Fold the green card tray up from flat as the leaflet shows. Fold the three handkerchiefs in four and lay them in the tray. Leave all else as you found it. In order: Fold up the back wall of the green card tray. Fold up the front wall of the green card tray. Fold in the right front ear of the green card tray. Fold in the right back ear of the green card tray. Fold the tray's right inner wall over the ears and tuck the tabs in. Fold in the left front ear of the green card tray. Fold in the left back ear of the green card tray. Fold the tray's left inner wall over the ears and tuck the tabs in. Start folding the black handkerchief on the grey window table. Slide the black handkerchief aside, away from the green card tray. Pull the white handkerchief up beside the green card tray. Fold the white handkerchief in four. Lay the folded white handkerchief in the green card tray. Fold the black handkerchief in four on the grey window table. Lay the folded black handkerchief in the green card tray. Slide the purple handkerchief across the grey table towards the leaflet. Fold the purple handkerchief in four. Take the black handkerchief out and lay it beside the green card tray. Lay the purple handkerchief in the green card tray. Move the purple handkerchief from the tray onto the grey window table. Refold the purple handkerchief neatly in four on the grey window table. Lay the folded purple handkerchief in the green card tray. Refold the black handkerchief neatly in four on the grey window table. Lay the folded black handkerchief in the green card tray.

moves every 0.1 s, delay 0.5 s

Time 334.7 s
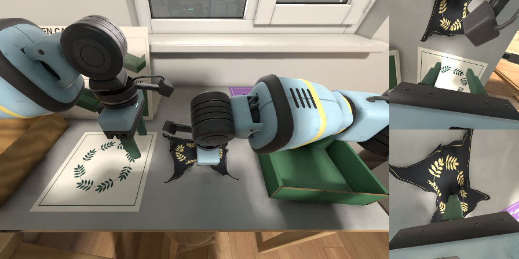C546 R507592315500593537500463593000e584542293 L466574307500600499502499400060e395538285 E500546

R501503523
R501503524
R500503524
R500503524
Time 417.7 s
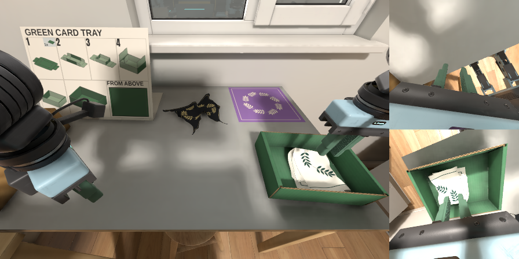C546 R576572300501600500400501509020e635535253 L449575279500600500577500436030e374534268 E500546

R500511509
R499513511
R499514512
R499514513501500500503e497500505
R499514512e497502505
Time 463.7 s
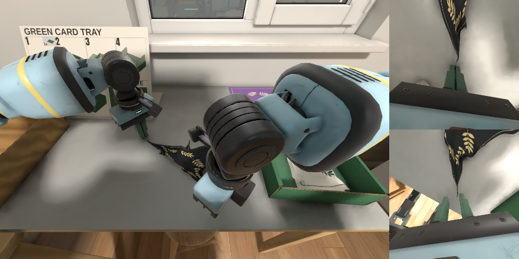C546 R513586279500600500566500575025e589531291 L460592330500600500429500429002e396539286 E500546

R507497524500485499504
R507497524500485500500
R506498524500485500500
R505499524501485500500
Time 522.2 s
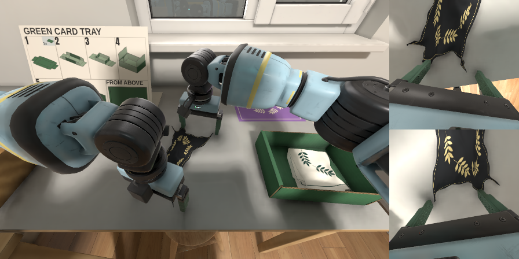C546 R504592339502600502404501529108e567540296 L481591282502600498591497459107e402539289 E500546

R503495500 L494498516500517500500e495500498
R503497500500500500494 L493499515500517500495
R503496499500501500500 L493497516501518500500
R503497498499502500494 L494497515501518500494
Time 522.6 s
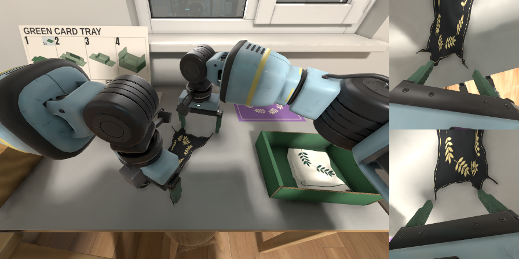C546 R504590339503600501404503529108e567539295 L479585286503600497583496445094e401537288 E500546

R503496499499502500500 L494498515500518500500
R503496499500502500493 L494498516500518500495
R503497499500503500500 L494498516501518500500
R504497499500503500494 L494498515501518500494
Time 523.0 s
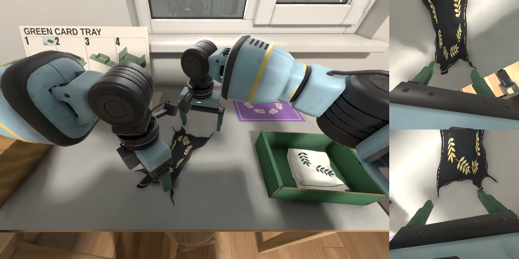C546 R505588339503600501404503529102e568537295 L476585293502600496566496425083e399537287 E500546

R504497499499503500500 L494498515500517500500
R504498499499502500494 L494498515500517500495
R504498499500502501500 L495498515500518500500
R504499499500503501493 L497499516501518500496e502497501
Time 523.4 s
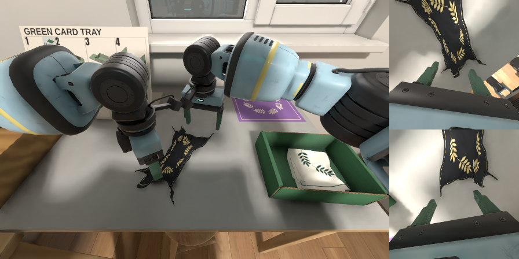C546 R507586338503600501405503532089e569537295 L474583300501600496543496410072e398538287 E500546

R504499498499503500500 L500500516501518500500
R504500498499502500494 L501501516500518500496
R504500499500502500500 L503503517500518500500
R504501499500503500494 L505504517501518500495
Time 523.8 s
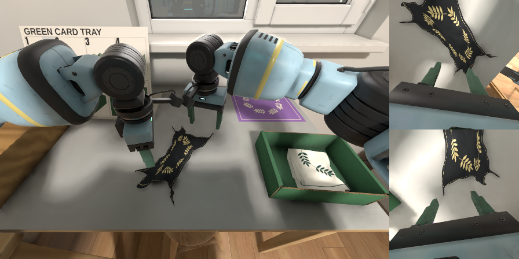C546 R508585338503600500406503535077e570536295 L472583306500600497521497402061e398538287 E500546

R504501498500503500500 L507504516501518500500
R504501498499503500494 L506504517500517500496
R504501499499503500500e504498499 L506504517500517500500
R504501499500504500494e504496499 L506504517500518500496
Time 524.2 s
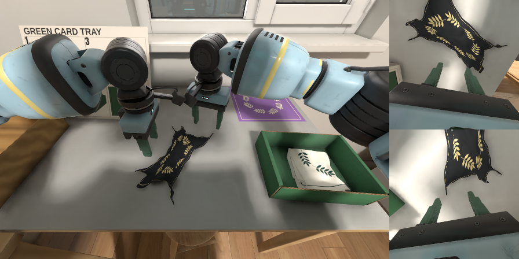C546 R510584337503600499408503539064e572536295 L471582313499600497493497400053e400538288 E500546

R504501498501504500500 L507503517501518500500
R504501498500504500495 L506503517501518500496
R504503498500504500500 L506504516500518500500
R503503499500504500494 L506504517500518500496
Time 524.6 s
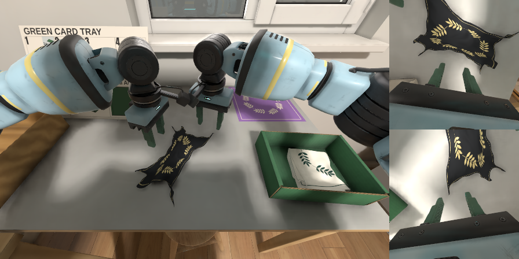C546 R512585336503600499410503543052e574536295 L473583320498600498467497406044e405539290 E500546

R503503499500504500500 L506503517501517500500
R503503499500504500494 L506503517501518500496e512497503
R504503498500504500500 L506504517500518500500
R503503498500503500497 L507503516500517500500
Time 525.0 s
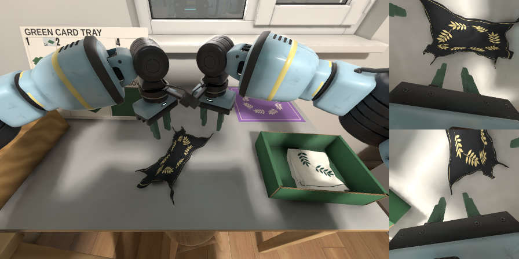C546 R514586336503600499412503548041e576536294 L476586329498600498440497420036e410540292 E500546

R502503499500503500500 L505503513500514500500
R502502499 L503502509501510500500
R501501499500501500500 L502501505501505500500
L501500502500501500497
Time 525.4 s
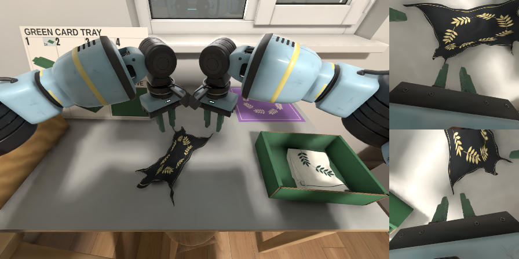C546 R515587335502600499416503554029e578537294 L479587336497600499421497439028e416540294 E500546

L500500500500500500497
hold
hold
hold
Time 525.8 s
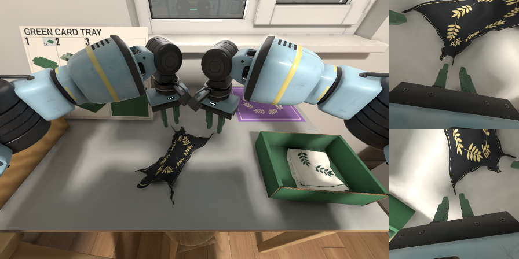C546 R516588335502600498418503557026e579537294 L481589341497600500410497457028e421540295 E500546

R500501501500503501500 L500502501500499499500
R500503502500506501497 L499503502500498498497
R500505502501508501500 L499505503500497498500
R499506502501510501497 L499507503500497498500
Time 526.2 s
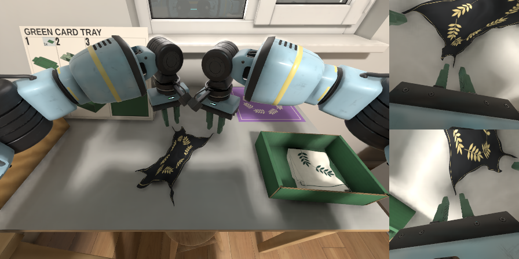C546 R516588334502600498418503557026e580538294 L482589342497600500409497458025e422540295 E500546

R500506502501509501500 L500508503500498499500
R500507502501506501500 L499508503500498499500
R500507501 L500507501
R500506501500501500500 L499505500
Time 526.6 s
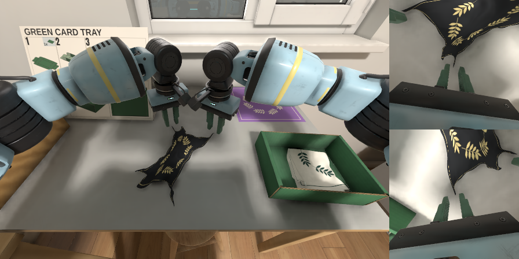C546 R516589335501600498422502562023e580538294 L481589342499600500410499456022e421541295 E500546

L500503500
hold
hold
hold
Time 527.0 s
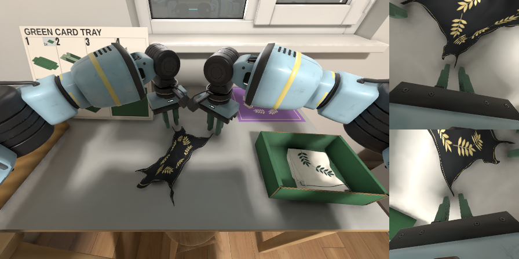C546 R516592336500600500429500571022e580540294 L481593344501600500412500453022e421543295 E500546

hold
R500501499 L500501500
R500502499500500500495 L500501500500500500495
R500503500 L500502500
L500502500
R500502500 L500502500
R500502500500500500495 L500502500500500500495
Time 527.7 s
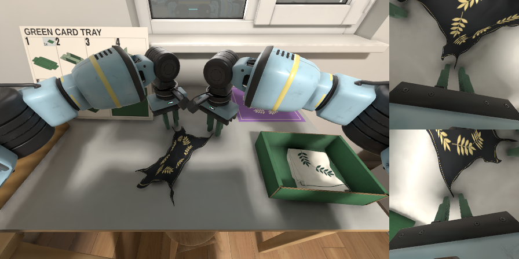C546 R516593336500600500429500571022e580541294 L481594344501600500412500453022e421543295 E500546

R500503500
hold
hold
R500502500500500500496 L501502500500501500496
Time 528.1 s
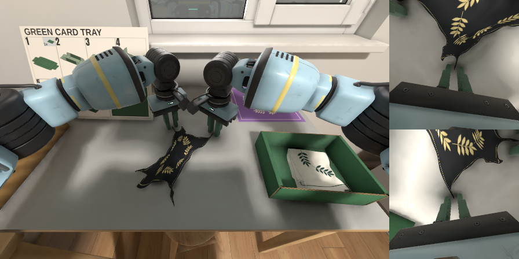C546 R516593336500600500429500571017e580541294 L481595344501600500412500453017e421544295 E500546

hold
hold
hold
hold
hold
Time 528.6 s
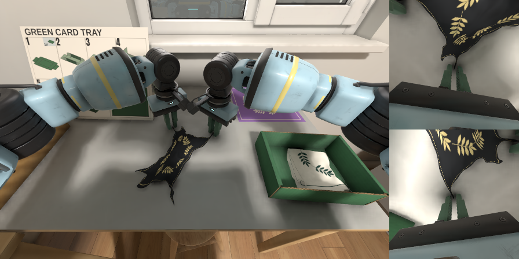C546 R516594336500600500429500571012e580541294 L481595344500600500412500453012e421544295 E500546

R500502500500500500493 L501501501500500500494
hold
hold
L500502500
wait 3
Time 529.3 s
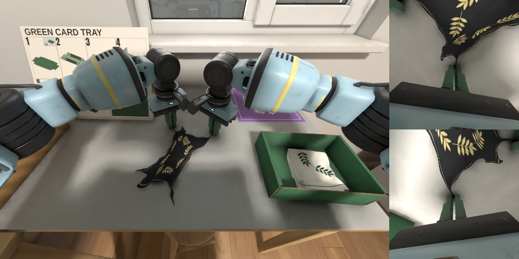C546 R516594336500600500429500571007e581541294 L481595344500600500411500454006e421544295 E500546

hold
R500501501
hold
L500501500
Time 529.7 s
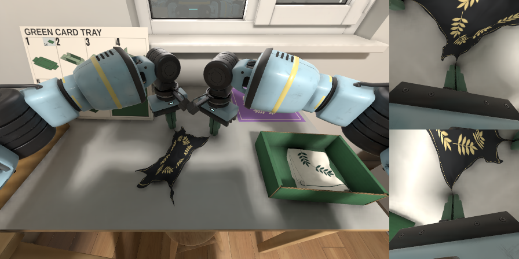C546 R516594336500600500429500571002e581541294 L481595344500600500411500454002e421544295 E500546

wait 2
R499497500 L500499500
R499492499 L500495499
R498484497 L499490499
R498480496500501500500 L499487498
R497480496500504500500 L499487497
R497482495500508500500 L499487497500499500500
R496484494500512500500 L498487497500496499500
R496486493500515500500 L498488496500492499500
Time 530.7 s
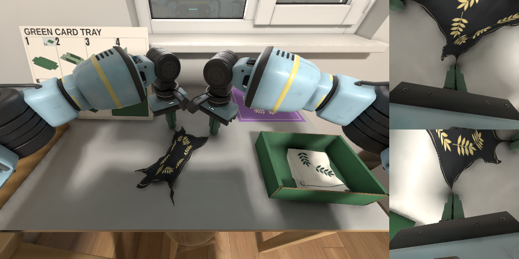C546 R516593336500600500429500571002e580541294 L481594344500600500411500454002e421543295 E500546

R496487492500517500500 L497488495499490500500
R496488492500517500500e500490499 L497489494499490500500
R495489491500516500500 L497490493500490500500
R495489489499516500500 L496491492500490500500
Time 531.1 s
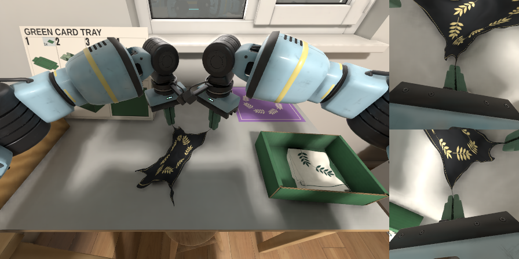C546 R515585334500600500433500574002e580537294 L481589343500600500411500453002e420541295 E500546

R494489488499517500500 L496490492500490500500
R494491488500517500500 L496491491500490500500
R493491487500517500500 L496492490500490500500e493493498
R493491487500517501500 L496493490499490500500
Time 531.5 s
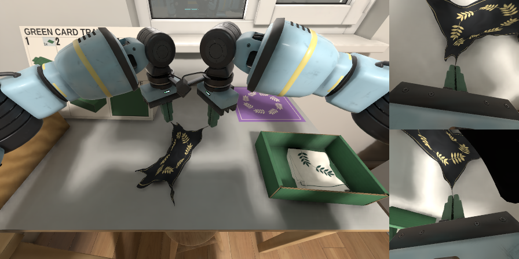C546 R513578330500600500454500589002e580533293 L479583340501600500419500442002e418539294 E500546

R493492486500517501500 L495494489499490500500
R494494486500517500500 L495496489500490500500
R493495485500517500500e498492499 L495495489500491500500
R492496485500516500500 L495495488500491500500
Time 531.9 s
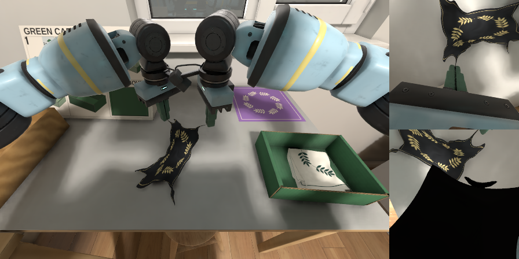C546 R510573325500600500477500597002e579530293 L478579337501600500428501430002e414537293 E500546

R492496485500517500500 L495497488500490500500
R492497484500517500500 L494499488499490500500
R493498485500517500500 L495498488499491500500
R493499484500517501500 L495499488500491500500
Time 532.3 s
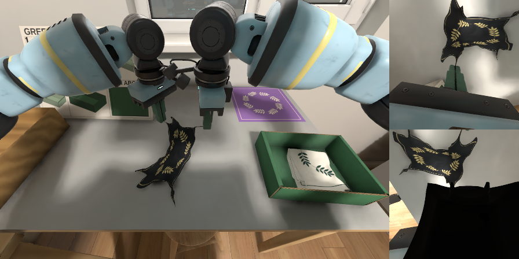C546 R508570319500600500503500600002e579528293 L476576332501600500440501420001e410536292 E500546

R492500484499517501500 L495500488500490500500
R492501484500516500500e495493499 L494500487500490500500
R492502484500517500500 L494501487500490500500
R493503484500517500500 L494502488499491500500
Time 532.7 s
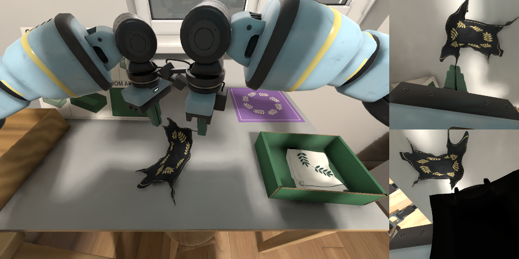C546 R505569314500600500525500597002e578526293 L474576328501600500450501413001e406536291 E500546

R493504485500517500500 L495503489499491500500
R492504485500517500500 L495504488500490501500
R492505485500517500500 L495505488500490501500
R493506485500516500500 L495505489500491500500
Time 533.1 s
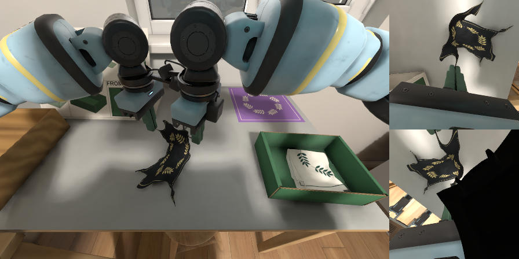C546 R501569306500600500550500586002e576524293 L471575322501600500465501406001e402536289 E500546

R494508486500516501500e496497500 L495506490500491500500e490501495
R494509487500517501500 L495507490500490500500e491500495
R494509487499517500500 L495507489499490500500
R493508487499516500500 L495506490499491500500
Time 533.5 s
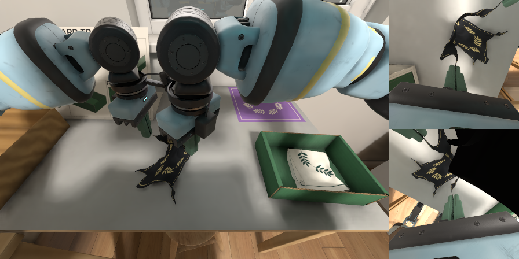C546 R498570299500600500571500570002e574523293 L468576317500600500479500402001e398537287 E500546

R494507489500513500500 L496506492500493500500
R497505492500510500500 L498504494500495500500
R499503496 L499502497500497500500
L500501499
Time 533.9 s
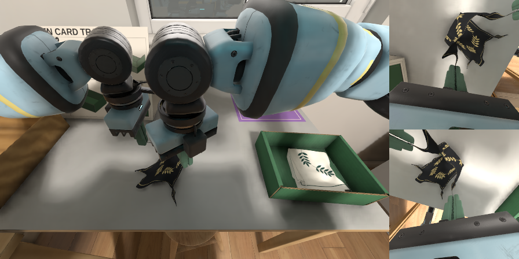C546 R495573293500600501586500551002e572522293 L466578312500600501493501400001e395537285 E500546

hold
hold
hold
hold
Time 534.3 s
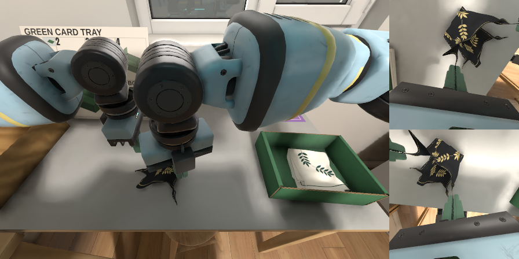C546 R493576289500600500594500534002e570522293 L464581309500600500503500400001e392538284 E500546

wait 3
R499502498 L499502498
R498506495501501500500 L498504496
R497509492 L496507494
R497511490 L496509493
R497513489 L495510493500501500500
R497513489 L495510493
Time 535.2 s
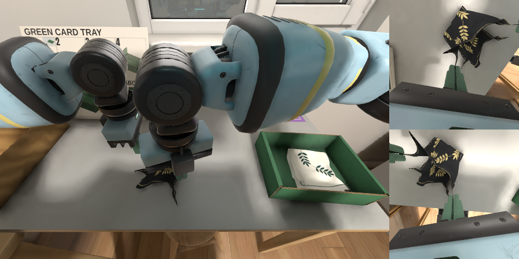C546 R493577288500600500595500532002e569522293 L464581308500600500505500400001e392539284 E500546

R497513490 L496511493
R498514491 L497511493
R498515493e496504501 L496511494
R498515493 L496511495
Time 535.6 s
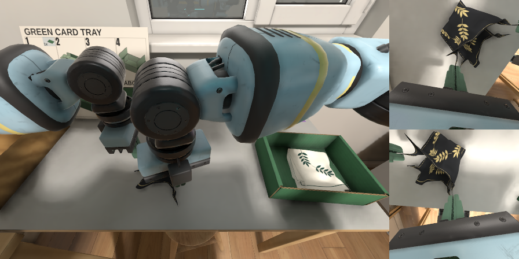C546 R492579286500600501595500531002e568523293 L463583306500600500505500400001e390540283 E500546

R498512495 L497510496
R499509497 L499507497
R500505498
L500501500
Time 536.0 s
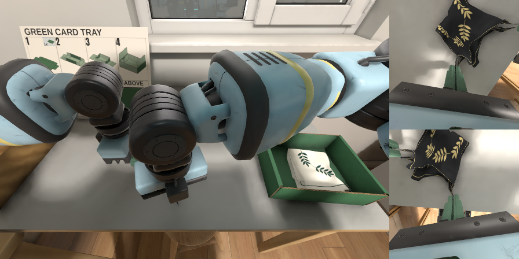C546 R490586281500600501595500531002e566526294 L461588303500600500504500400001e387543281 E500546

hold
hold
hold
R500500500500500500510 L500500500500501500510
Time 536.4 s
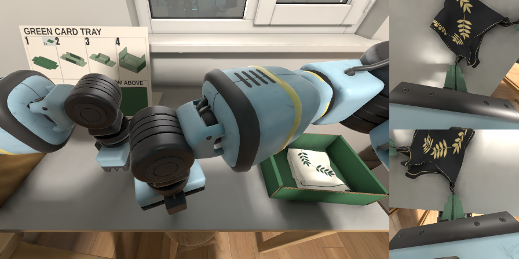C546 R490591278500600501595499531002e564528294 L460592301500600500504500400001e386545280 E500546

R500500500500500500507 L500500500500501500508
hold
hold
hold
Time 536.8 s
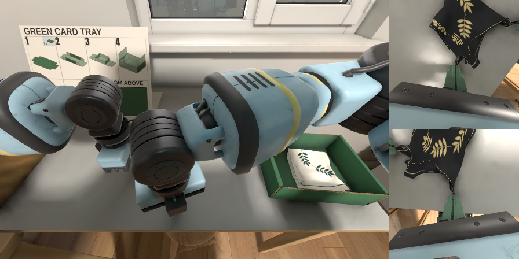C546 R490591278500600501595500531002e564528294 L460592301500600500504500400001e386545279 E500546

hold
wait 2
R500499500500500500507 L500500500500499500505
L500499500
R500496500500500500510 L500496500500500500509
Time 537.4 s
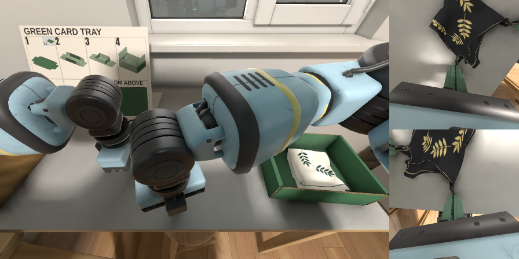C546 R490591278500600501595500531003e564528294 L460592301500600500504500400002e386545279 E500546

R500490500 L500490500e500491500
R500488500 L500487500
R500493500
hold
L500500500
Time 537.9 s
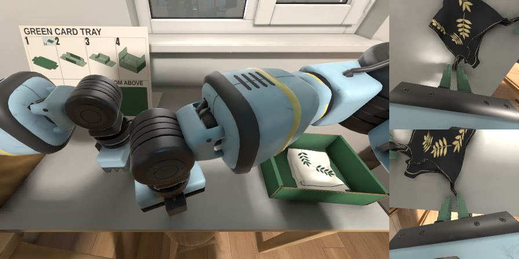C546 R490591278500600501595500531014e564528294 L460592301500600500503500400014e386545279 E500546

hold
R500499500500500500507 L500499500500500500506
R500495500 L500496500
R500488501500500500513 L500490500500500500509
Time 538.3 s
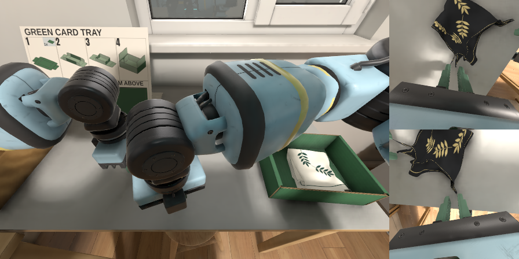C546 R490588278500600501595500531018e564526294 L460589301500600500503500400018e386542280 E500546

R503486503500497500500 L500487501500502500500
R506487506500492500509 L501487503500505500506
R508490509499487500500 L501490505500510500500
R509494511500483500508 L501493505500513500505
